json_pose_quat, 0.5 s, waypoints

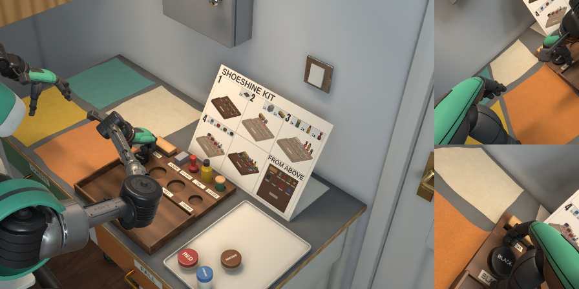R 546 131 37, 0 1 -100, 98 18 1, 69, tips 15 5 124, 24 89 125, 6 89 125, -10 40 66, -22 39 59. L 379 317 212, 0 0 -100, -100 0 0, 96, tips 15 12 123, 21 -106 124, 4 -106 125, -13 -107 122, -28 -104 102. Base. Camera -139 -981 1172, 51 57 -65, 74 -67 1
{"right": {"position": [0.546, 0.131, 0.037], "rotation": [0.001, -0.642, -0.767, -0.004], "gripper": 0.069, "thumb": [0.015, 0.005, 0.124], "index": [0.024, 0.089, 0.125], "middle": [0.006, 0.089, 0.125], "ring": [-0.010, 0.040, 0.066], "little": [-0.022, 0.039, 0.059]}, "left": {"position": [0.379, 0.317, 0.212], "rotation": [0.000, 0.707, -0.707, 0.000], "gripper": 0.096, "thumb": [0.015, 0.012, 0.123], "index": [0.021, -0.106, 0.124], "middle": [0.004, -0.106, 0.125], "ring": [-0.013, -0.107, 0.122], "little": [-0.028, -0.104, 0.102]}, "base": [0.000, 0.000, 0.000]}

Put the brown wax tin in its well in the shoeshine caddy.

{"right": {"position": [0.540, 0.116, 0.089], "gripper": 0.073, "thumb": [0.015, 0.003, 0.124], "index": [0.024, 0.090, 0.125], "middle": [0.006, 0.090, 0.125], "ring": [-0.010, 0.040, 0.065]}, "left": {"position": [0.379, 0.316, 0.212]}}
